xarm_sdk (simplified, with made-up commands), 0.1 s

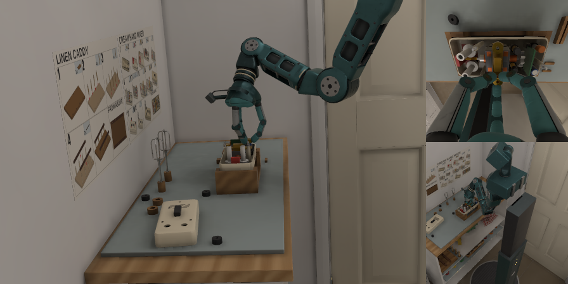R 460 -143 138, -2 2 -100, -52 -86 -1, 12, tips 0 -10 153, 11 6 152, -17 10 153. Base. Camera 365 1368 527, 12 -96 -25, -99 -10 -8
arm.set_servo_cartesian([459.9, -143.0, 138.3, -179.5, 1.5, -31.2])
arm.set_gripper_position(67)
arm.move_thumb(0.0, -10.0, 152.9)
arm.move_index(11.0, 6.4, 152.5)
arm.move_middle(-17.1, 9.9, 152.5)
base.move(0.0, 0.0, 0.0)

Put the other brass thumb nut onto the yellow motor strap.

arm.set_servo_cartesian([459.9, -143.0, 132.2, -179.6, 1.4, -31.2])
arm.set_gripper_position(0)
arm.move_thumb(-1.0, -2.7, 149.2)
arm.move_index(-0.5, 5.1, 147.7)
arm.move_middle(-3.3, 3.0, 145.7)
base.move(-0.1, 0.0, 0.0)
